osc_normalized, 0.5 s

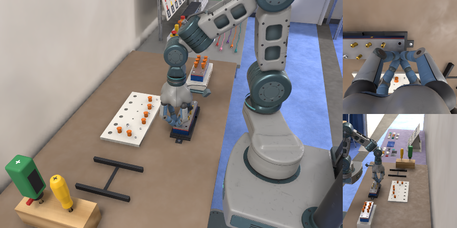R 380 -96 67, 0 0 -100, 66 75 0, 7, tips 0 -13 157, 14 0 156, 0 13 156, -12 0 157. Base. Camera 164 562 654, 26 -73 -63, -94 -33 -1

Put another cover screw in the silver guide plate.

[-0.001, -0.001, -0.025, 0.000, 0.000, 0.000, 1.00, 0.000, 0.000, 0.000, 0.000, 0.000, 0.000, 0.000, 0.000, 0.000, 0.000, 0.000, 0.000, 0.000, 0.000, 0.000]
